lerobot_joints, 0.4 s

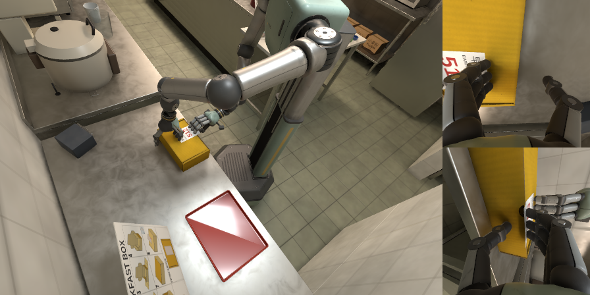R joints 9 14 -85 80 46 -12 26, 431 109 862, 82 47 -32, 29 15 95, 23, tips 0 -17 145, 23 24 147, 0 24 148, -23 24 148. L joints 79 26 -113 77 -60 -9 -8, 570 188 899, 8 5 -100, 86 49 10, 91, tips 0 58 145, 23 -51 147, 0 -51 147, -23 -51 147. Torso joints 911. Base. Camera 527 842 1780, -20 -55 -81, -98 13 15
{"right_j1.pos": 9.1, "right_j2.pos": 13.7, "right_j3.pos": -84.5, "right_j4.pos": 79.5, "right_j5.pos": 45.7, "right_j6.pos": -11.7, "right_j7.pos": 26.0, "right_grip.pos": 19, "right_thumb_x.pos": 0.0, "right_thumb_y.pos": -17.3, "right_thumb_z.pos": 144.9, "right_index_x.pos": 23.0, "right_index_y.pos": 23.6, "right_index_z.pos": 147.5, "right_middle_x.pos": 0.0, "right_middle_y.pos": 23.9, "right_middle_z.pos": 147.6, "right_ring_x.pos": -23.0, "right_ring_y.pos": 24.3, "right_ring_z.pos": 147.8, "left_j1.pos": 78.7, "left_j2.pos": 25.5, "left_j3.pos": -113.4, "left_j4.pos": 76.9, "left_j5.pos": -59.6, "left_j6.pos": -9.4, "left_j7.pos": -7.8, "left_grip.pos": 72, "left_thumb_x.pos": 0.0, "left_thumb_y.pos": 57.8, "left_thumb_z.pos": 145.2, "left_index_x.pos": 23.0, "left_index_y.pos": -51.3, "left_index_z.pos": 147.2, "left_middle_x.pos": 0.0, "left_middle_y.pos": -51.1, "left_middle_z.pos": 147.2, "left_ring_x.pos": -23.0, "left_ring_y.pos": -50.9, "left_ring_z.pos": 147.0, "t1.pos": 910.8, "forward.pos": 0.0, "left.pos": 0.0, "turn_left.pos": 0.0}

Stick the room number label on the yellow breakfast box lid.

{"right_j1.pos": 9.4, "right_j2.pos": 13.4, "right_j3.pos": -84.3, "right_j4.pos": 78.8, "right_j5.pos": 44.8, "right_j6.pos": -12.6, "right_j7.pos": 26.3, "right_grip.pos": 2, "right_thumb_x.pos": 0.0, "right_thumb_y.pos": -6.9, "right_thumb_z.pos": 140.8, "right_index_x.pos": 23.0, "right_index_y.pos": 12.8, "right_index_z.pos": 144.8, "right_middle_x.pos": 0.0, "right_middle_y.pos": 13.1, "right_middle_z.pos": 144.7, "right_ring_x.pos": -23.0, "right_ring_y.pos": 13.3, "right_ring_z.pos": 144.9, "left_j1.pos": 78.8, "left_j2.pos": 25.8, "left_j3.pos": -114.6, "left_j4.pos": 83.5, "left_j5.pos": -59.8, "left_j6.pos": -12.6, "left_j7.pos": -2.5, "left_grip.pos": 81, "left_thumb_x.pos": 0.0, "left_thumb_y.pos": 57.1, "left_thumb_z.pos": 145.1, "left_index_x.pos": 23.0, "left_index_y.pos": -59.9, "left_index_z.pos": 145.9, "left_middle_x.pos": 0.0, "left_middle_y.pos": -61.4, "left_middle_z.pos": 146.0, "left_ring_x.pos": -23.0, "left_ring_y.pos": -59.1, "left_ring_z.pos": 146.1, "t1.pos": 909.4, "forward.pos": 0.0, "left.pos": 0.0, "turn_left.pos": 0.0}
